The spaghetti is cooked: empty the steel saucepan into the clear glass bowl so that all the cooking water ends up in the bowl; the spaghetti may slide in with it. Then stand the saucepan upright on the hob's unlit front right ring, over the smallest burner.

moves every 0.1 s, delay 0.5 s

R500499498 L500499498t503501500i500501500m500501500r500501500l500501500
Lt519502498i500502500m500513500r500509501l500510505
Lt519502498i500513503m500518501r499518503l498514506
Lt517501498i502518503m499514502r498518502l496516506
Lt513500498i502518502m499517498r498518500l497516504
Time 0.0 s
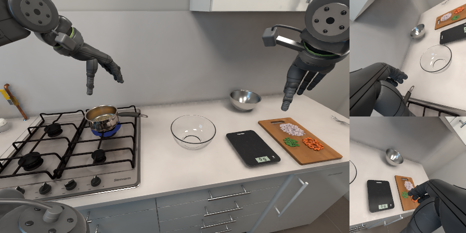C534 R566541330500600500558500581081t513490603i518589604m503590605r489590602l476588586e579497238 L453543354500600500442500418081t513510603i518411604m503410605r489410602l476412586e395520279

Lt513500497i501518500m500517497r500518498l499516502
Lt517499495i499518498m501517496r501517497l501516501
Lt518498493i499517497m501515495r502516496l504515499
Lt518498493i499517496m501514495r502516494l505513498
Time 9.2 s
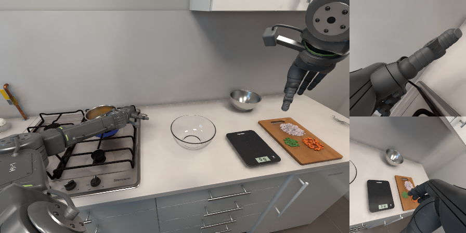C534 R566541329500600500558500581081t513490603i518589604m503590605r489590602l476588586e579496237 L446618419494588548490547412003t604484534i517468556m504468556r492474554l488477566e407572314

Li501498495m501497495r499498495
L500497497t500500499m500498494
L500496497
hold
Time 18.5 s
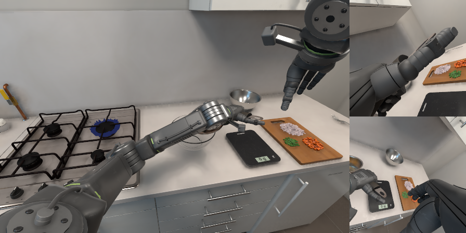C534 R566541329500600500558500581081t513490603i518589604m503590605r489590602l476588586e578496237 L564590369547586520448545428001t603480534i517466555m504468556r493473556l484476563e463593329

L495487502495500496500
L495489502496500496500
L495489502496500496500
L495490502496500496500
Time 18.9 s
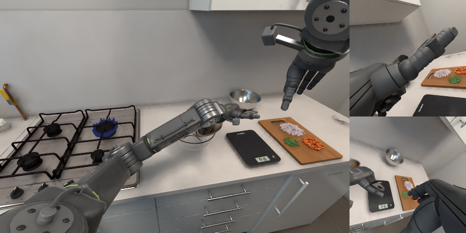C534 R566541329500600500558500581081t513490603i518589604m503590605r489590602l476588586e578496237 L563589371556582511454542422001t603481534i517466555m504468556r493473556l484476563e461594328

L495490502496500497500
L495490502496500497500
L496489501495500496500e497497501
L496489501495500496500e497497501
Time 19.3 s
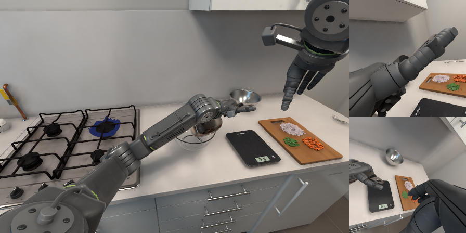C534 R566541329500600500558500581081t513490603i518589604m503590605r489590602l476588586e578496237 L561585372563578504457540419001t603481534i517466555m504468556r493473555l484476563e460594328

L495489501495500496500e497497501
L495489502495500496500e497498501
L495489502495500495500e497499500
L495488503495500495500e498499500
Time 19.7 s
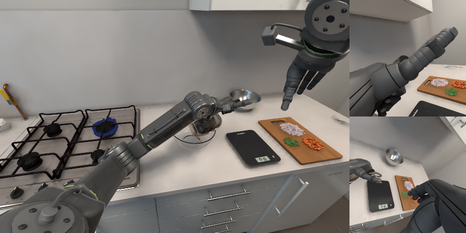C534 R566541329500600500558500581081t513490603i518589604m503590605r489590602l476588586e578496237 L560583374568573499460537416001t603481534i517466555m504468556r493473555l484476563e459594328

L495488503495500495500e498498501
L494487503495500495500e498498501
L494488503495500495500e498498501
L493489504495500495500e498498501
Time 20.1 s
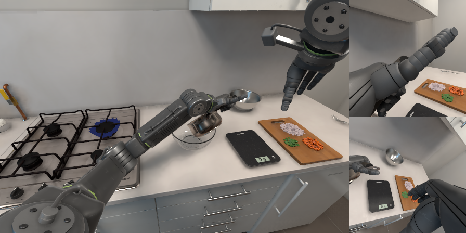C534 R566541329500600500558500581081t513490603i518589604m503590605r489590602l476588586e578496237 L559580375574567493463533413001t603481534i517466555m504468555r493473555l484476563e457594328

L493490504494500495500e498498500
L492490504494500495500e498499500
L492490505494500494500e498499500
L492490505494500494500e498500500
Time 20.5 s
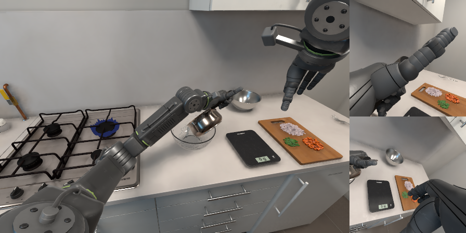C534 R566541329500600500558500581081t513490603i518589604m503590605r489590602l476588586e578496237 L557576376580559488465529411001t603481534i517466555m504468555r492473554l484476563e457594328

L492490506493500494500t500505501i501498499m501498499e498499500
L491490506493500493500t500508502i502497498m502496499e498499500
L490490507492500493500t499507501r500498496l499499499e498500499
L489490508492500492500t500502500i502498496m502496497l498499499e498500499
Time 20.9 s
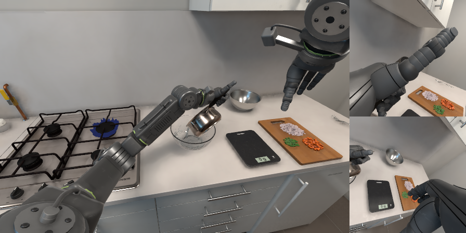C534 R566541329500600500558500581081t513490603i518589604m503590605r489590602l476588586e578496237 L555573379585551483468524409001t603481534i516466555m504468555r492473554l484476563e456595328

L489491508492500492500t501498499i501498495m501497495r499498495e499501499
L489491509492500491500i500499494m500498494l498499499e499501499
L488493510491500491500e500502499
L487493510491500491500e500501499
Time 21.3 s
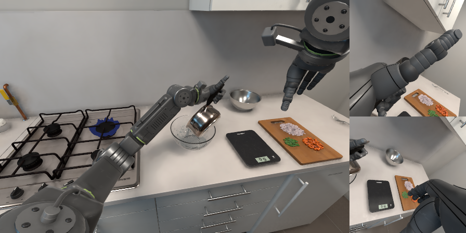C534 R566541329500600500558500581081t513490603i518589604m503590605r489590602l476588586e578496237 L552570381589540479470519407008t603486535i517465556m505466556r492472554l484476563e455595327

L486494510491500491500e501502499
L486494511490500491500t500499500i500499498m499501498l499499500e502501499
L485495512490500490500i499498497m498502498e502502499
L485495512490500490500i499497496m497502497l499499499e503502499
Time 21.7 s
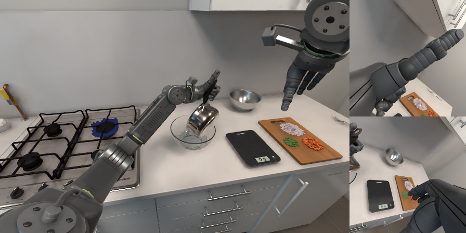C534 R566541329500600500558500581081t513490603i518589604m503590605r489590602l476588586e578496237 L548567385593527475471512405008t604486534i518465555m506465555r491472552l481475561e454595327

L485494513489500489500m498501495r499498496e504502498
L485494513489500489500i500498494e505501499
L484494513489500489500i502499494m501499494e505500500
L483494514489500489500e505500500
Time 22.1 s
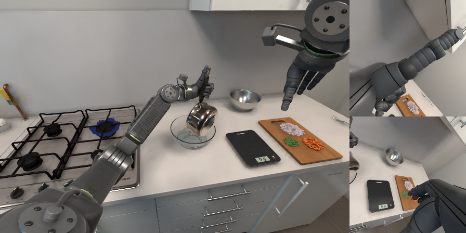C534 R566541329500600500558500581081t513490603i518589604m503590605r489590602l476588586e578496237 L543565390595512473472503404007t604485534i517465555m505466555r491472552l480474561e454596326

L482494515489499489500e505499501
L482496515489499489500e506499501
L481499516488500489500i500498498m501498500e507499501
L480501517488500488500i500497497m502496500e507498501
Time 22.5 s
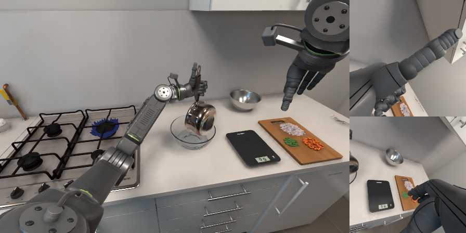C534 R566541329500600500558500581081t513490603i518589604m503590605r489590602l476588586e578496237 L538563395596495472472494404006t604485534i516465555m503467554r490472552l479473560e455597326

L480503517488500488500m502495499r499498496e507498502
L480504517489500488500i500498495m502496498l499499500e507497502
L483505515490500490500i500499494m501497496l499499499e507496502
L486504512492500492500i500499493m500499494r500498495e506495502
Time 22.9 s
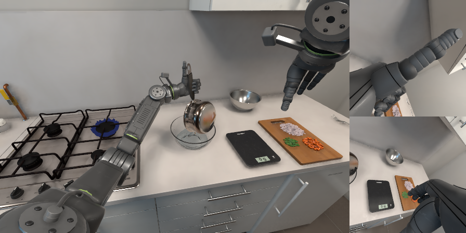C534 R566541329500600500558500581081t513490603i518589604m503590605r489590602l476588586e578496237 L531562401594478474471485405005t604485534i517466555m504467554r490472552l479473560e456598326

L490503508493499494500e505496502
L493502505495499496500e504497502
Li501499498m498503498l499499500e503498501
Li502498497m497503497l499499499
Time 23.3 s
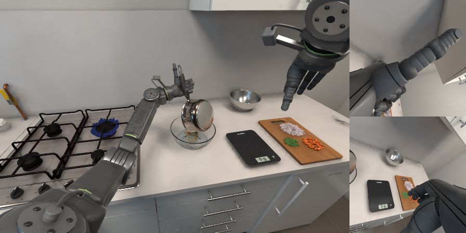C534 R566541329500600500558500581081t513490603i518589604m503590605r489590602l476588586e578496237 L524563409589461478467477408008t604485534i517465556m506464556r490472552l479473560e458597326

L500497498499500499500m496503496l499499499
Li502498495l499499499
L500497498499500499500m499500495
L500498497499500499500i501499494m502497495l499499500
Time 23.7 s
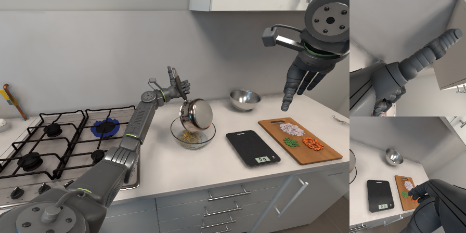C534 R566541329500600500558500581081t513490603i518589604m503590605r489590602l476588586e578496237 L520565412587454482466472410007t604485534i517465555m506465555r490472551l478472559e459597326

hold
L501498497499500499500
Li498498497m502497500
Li498497497m502496500
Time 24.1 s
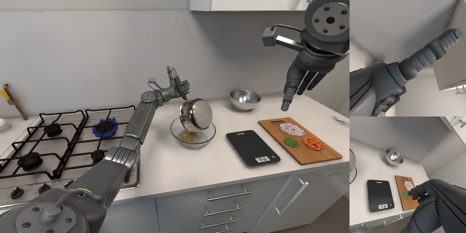C534 R566541329500600500558500581081t513490603i518589604m503590605r489590602l476588586e578496237 L520565413586453482466472410005t604485534i518465556m502468554r490472552l477471558e460597326

L503496495500500501500i497497496m503495499
L507493492502500503500
L512490486505501506500i500499494m501497496
L517488481508501510500i502500492m499499494l499499499
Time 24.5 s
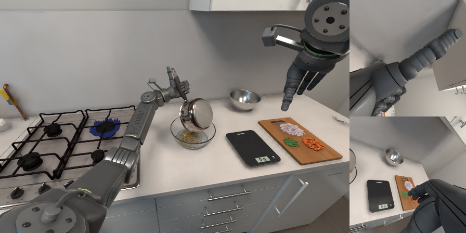C534 R566541329500600500558500581081t513490603i518589604m503590605r489590602l476588586e578496237 L520565413586452482466472410005t604485534i518466555m504468554r490472552l476470558e460597326

L522486476511501513500
L526485472514500516500
L531486468517500519500e489494503
L534488465519500521500
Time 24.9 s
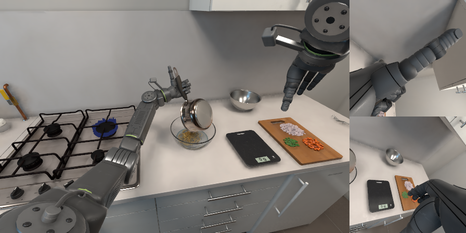C534 R566541329500600500558500581081t513490603i518589604m503590605r489590602l476588586e578496237 L521564411587454482466473410008t604485534i515464556m506464556r490471552l476470558e460597326

L534491465520501522500
L533494465521501523500
L532498466521501523500
L532501467522500523500
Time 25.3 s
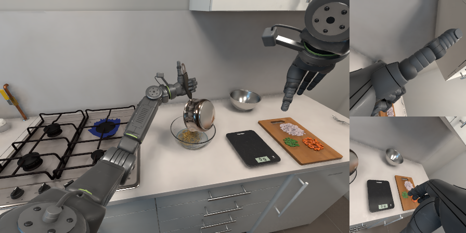C534 R566541329500600500558500581081t513490603i518589604m503590605r489590602l476588586e578496237 L530561403593472476470481407007t604485534i517466555m505465555r490472552l475469557e457597326

L530504469522500523500
L528506470522500523500
L524508472521500523500
L519510473520499522500
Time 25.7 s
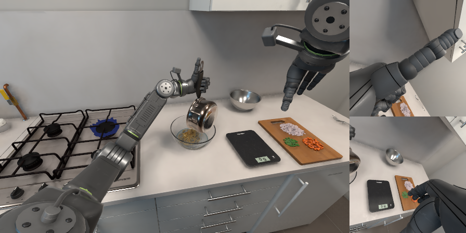C534 R566541329500600500558500581081t513490603i518589604m503590605r489590602l476588586e578496237 L542560392596505472472497404007t604485534i517466554m505465555r490472552l475469557e454594328

L507512475519498522500i500498499m498502499
L495515477519496521500i501497498
L480517479517495520500i501496498m497502497
L468518481516493519500t499499501i501497497m498501496
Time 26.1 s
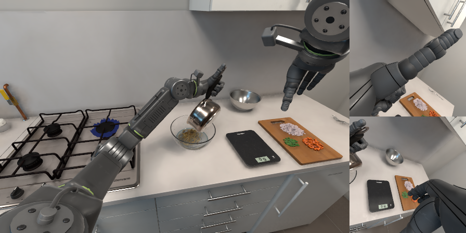C534 R566541329500600500558500581081t513490603i518589604m503590605r489590602l476588586e578496237 L552563381590537478471515406007t604484534i517466554m505465555r490472552l475469557e454591330

L455520483514491519500i500498496m499500495
L445522485513490518500t499497501i500498495m501498495
L438523486512489518500
L435524488511489517500
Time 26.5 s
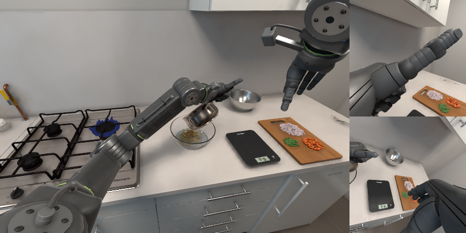C534 R566541329500600500558500581081t513490603i518589604m503590605r489590602l476588586e578496237 L553569374578562493469529410006t604484534i517465555m504467555r490472552l475469557e453589330

L435525490510488518500t501504498i500500497m502498499e442478480
L435527491510488518500t501501495i500500496m502497499l500499499e443471477
L436528493509489518500t500495498i500500495m502496499l500498499e447461476
L437530494508489518500t499493499i500499494m501496498e452450477
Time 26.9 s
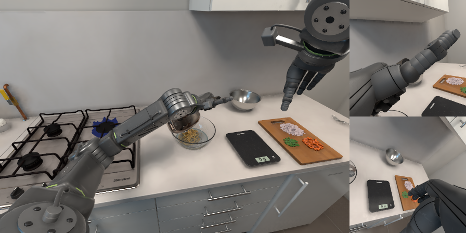C534 R566541329500600500558500581081t513490603i518589604m503590605r489590602l476588586e578496238 L537577369564576513472539412004t603482535i517465555m503467554r490472552l475469557e440589328

L437531496507489518500t499493499m500497497
L437531497507490517500t499493499m499498495
L437529498506490516500
L437528498505490515500
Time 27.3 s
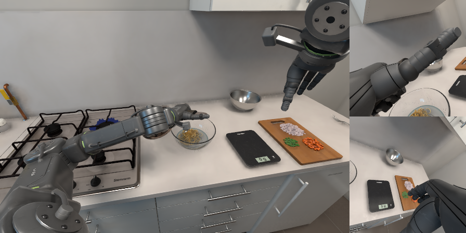C534 R566541329500600500558500581081t513490603i518589604m503590605r489590602l476588586e578496238 L514587367546583531477545414005t603483532i517465555m505466555r490472552l475469557e419583320

L437525499503490513500t501514504i500499499m499501498
L438523499502490511500t501517504i500498499m499502498
L443521500502491509500t500514501i500496498m499503497
L451519500501492507500t499505498i500497497m499502495
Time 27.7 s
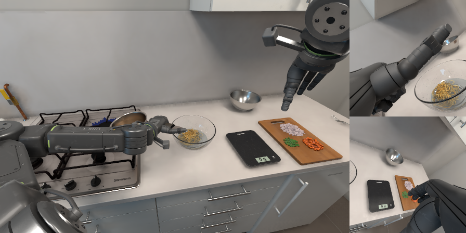C534 R566541330500600500558500581081t513490603i518589604m503590605r489590602l476588586e579497238 L491599367526586543479549415000t602475531i517466554m505465555r490472552l476467557e403562312

L461516500500493506500t499496497i500498496m499501494
L471515500t500490500i501499494m500499494
L482513499
L491511499499498503500
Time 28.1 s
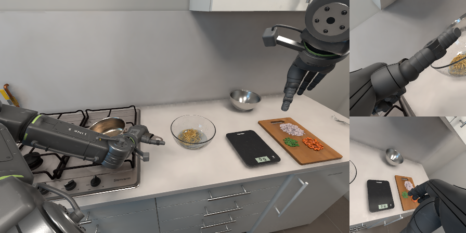C534 R566541330500600500558500581081t513490603i518589604m503590605r489590602l476588586e579497238 L470609367510587549483550415008t603486534i517465555m504466555r490472552l476467557e402539309

L496508498t501501498i500499499m501497500
L498506498t501502494i499499498m501495500
L499504498i499498497m501495500
L500502498t499499495i499498495m501496498
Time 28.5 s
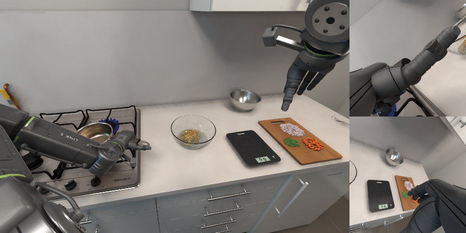C534 R566541330500600500558500581081t513490603i518589604m503590605r489590602l476588586e579497238 L457615368504587550486550414004t603483532i517465555m504468554r490472552l476467557e402535307

L500500498501500503500t499495499i500498494m500498496
Lt499492502m500500494
L500499498
Lt500507508i501500498m499502498
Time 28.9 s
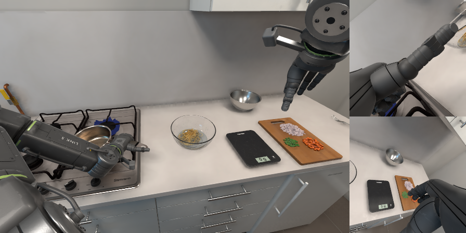C534 R566541330500600500558500581081t513490603i518589604m503590605r489590602l476588586e579497238 L455619368503587549487549414004t604482529i517465555m505465556r490472552l476467557e402538308

L500498498500500502500t501511504i501499498m499503498
Lt500512500i502498497m498503497
Lt499507497m498502496
Lt499501498i501498495m499500495
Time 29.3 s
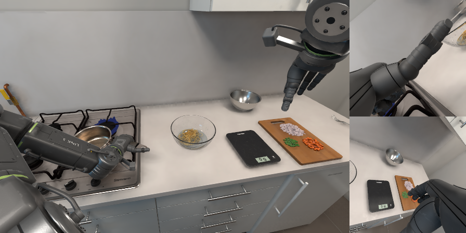C534 R566541330500600500558500581081t513490603i518589604m503590605r489590602l476588586e579497238 L455620368502587550487549414000t603477527i517465554m505465555r490472552l476467557e402539308

Lt500492499i500498495m501498495
L500498498
L500499498
Lt500496497i499499499m501498500
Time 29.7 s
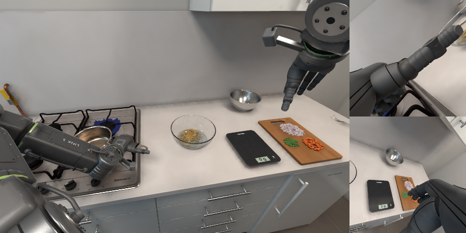C534 R566541330500600500558500581081t513490603i518589604m503590605r489590602l476588586e579497238 L455620368501587550486549414008t604487530i518465555m504468555r490472552l476467557e402540308

Lt500496493i499499498m501497500
Lt500497491i499498496m501495499
Lt500499494
Lt500497497i500498495m500497497
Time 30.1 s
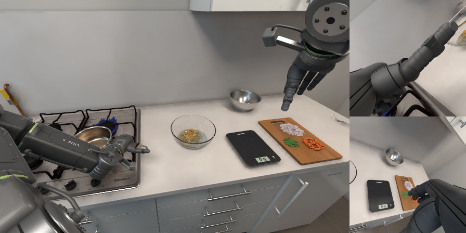C534 R566541330500600500558500581081t513490603i518589604m503590605r489590602l476588586e579497238 L455620368501587550487549414002t603481528i518465555m504468554r490472552l476467557e402540308

Lt500500503i500503503m500501507r500500509l500497507
Lt500501506i500502505m500499509r500499510l500496508
Li501499509m500498510r500498510l501496508
Lt500502504i501498509m499497510r499497511l500494507
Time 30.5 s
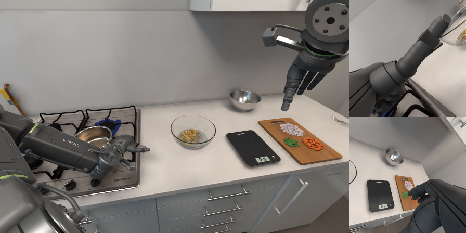C534 R566541330500600500558500581081t513490603i518589604m503590605r489590602l476588586e579497238 L455620368501587550486549414000t604477521i517465555m505465555r490472552l476467557e402540308

L500501499500500499500i501497510m499496510r500496511l500493507
Li501496509m499495510r500495510l500493507
Li500494509m500494509r501493510l500496505
L500499499i500493509m500493509r501492510l500498504
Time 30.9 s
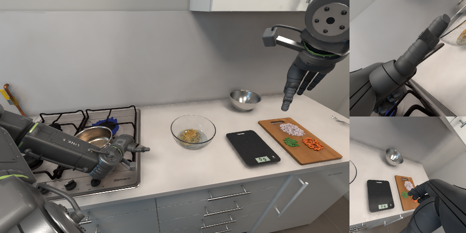C534 R566541330500600500558500581081t513490603i518589604m503590605r489590602l476588586e579497238 L455620368500587550486549414000t604477524i517467559m505465563r490472560l476464564e402540308

Li500493509m500492509r500491509l500500504
Li500492508m500491508r500490509
Li500492507m500490508r500489508l500499503
Li500493506m500489507r500488507l500498504
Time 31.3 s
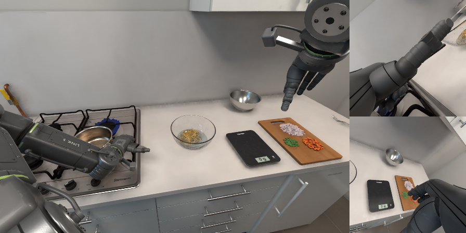C534 R566541330500600500558500581081t513490603i518589604m503590605r489590602l476588586e579497238 L455620368501587550486549414004t604478526i518463571m504460575r490467573l476457572e402540309

Li500496505m500488506r500487506
Li500497504m500490505r499487505l500498503
L500499499i500498504m500493504r499489504l500498503
L500498499i500497504m500496504r500492504l500497503
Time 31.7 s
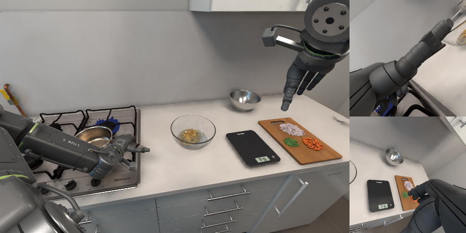C534 R566541330500600500558500581081t513490603i518589604m503590605r489590602l476588586e578497238 L455620368501587550486549414014t604478526i518454582m504450586r490456585l476456577e402540309

L501495499i500497504m500496504r500495503l500497503
L501491499i500497504m499496504r500496503l500497503
L502484500i500497504m499496504r500495503l499497503
L504477500i500497503m500496503r500495503l499497503
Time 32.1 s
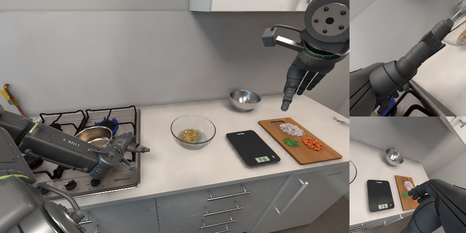C534 R566541330500600500558500581081t513490603i518589604m503590605r489590602l476588586e578497238 L455620368501587550486549414023t604478526i518448589m504436594r490440593l476453581e402540309

L509470500501501500500i500497503m500496503r500495502l499497503
L514465500501503500500i500496503m500495503r500495502l500496502
L520463498500505500500i500496503m500495503r500495502l500496502e506475493
L526463496500508500500i500496503m500495502r500495502l500495502e507476494
